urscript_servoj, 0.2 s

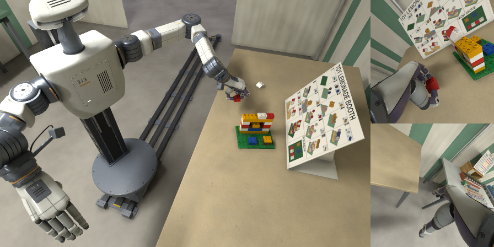R joints 76 59 -40 109 -112 100 -142, 540 -315 273, 0 0 -100, 100 0 0, 96, tips 15 -12 123, 21 106 124, 4 106 125, -13 107 122, -28 104 102. L joints 90 83 -97 116 43 -78 85, 509 484 84, 8 9 -99, -70 -71 -11, 17, tips 17 -24 107, 18 -66 107, 6 -45 63, -10 -42 56, -22 -42 51. Torso joints 582. Base. Camera 901 -239 838, -47 45 -76, 71 70 -3
servoj([1.3233, 1.0245, -0.7068, 1.9098, -1.9524, 1.7479, -2.4835]) # right
rq_move(0) # right
set_thumb([0.015, -0.012, 0.123]) # right
set_index([0.021, 0.106, 0.124]) # right
set_middle([0.004, 0.106, 0.125]) # right
set_ring([-0.013, 0.107, 0.122]) # right
set_little([-0.028, 0.104, 0.102]) # right
servoj([1.5755, 1.4473, -1.6905, 2.0169, 0.7583, -1.3561, 1.4874]) # left
rq_move(211) # left
set_thumb([0.017, -0.024, 0.107]) # left
set_index([0.018, -0.066, 0.107]) # left
set_middle([0.006, -0.045, 0.063]) # left
set_ring([-0.010, -0.042, 0.056]) # left
set_little([-0.022, -0.042, 0.051]) # left
set_torso([0.582])
set_base([0.000, 0.000, 0.0000])

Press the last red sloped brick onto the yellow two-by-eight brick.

servoj([1.5817, 1.4620, -1.6698, 1.9931, 0.8068, -1.2253, 1.3037]) # left
rq_move(251) # left
set_thumb([0.018, -0.035, 0.103]) # left
set_index([0.019, -0.056, 0.103]) # left
set_middle([0.006, -0.046, 0.063]) # left
set_ring([-0.010, -0.042, 0.057]) # left
set_little([-0.021, -0.042, 0.051]) # left
set_base([0.000, 0.000, -0.0002])
